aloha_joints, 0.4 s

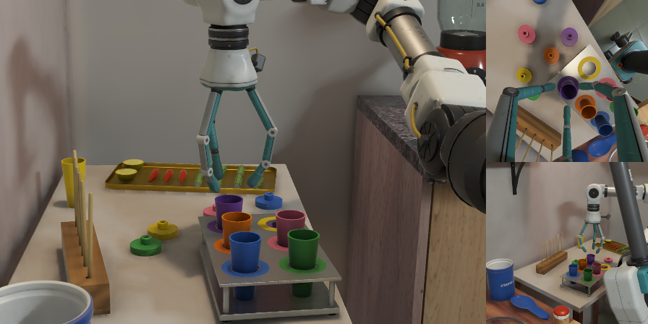R joints 26 117 8 115 -58 92 101, 427 -355 930, -1 1 -100, -26 97 1, 55, tips 0 -34 199, 29 17 199, -30 17 200. Torso joints 131. Camera 657 807 1301, -20 -94 -28, -98 21 1
[0.447, 2.049, 0.136, 2.010, -1.021, 1.598, 1.757, 0.32, 0.000, -0.034, 0.199, 0.029, 0.017, 0.199, -0.030, 0.017, 0.200, 0.131]

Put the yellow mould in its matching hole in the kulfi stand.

[0.275, 2.066, 0.144, 1.693, -1.073, 1.593, 1.484, 0.32, 0.000, -0.034, 0.199, 0.030, 0.017, 0.199, -0.029, 0.017, 0.200, 0.131]
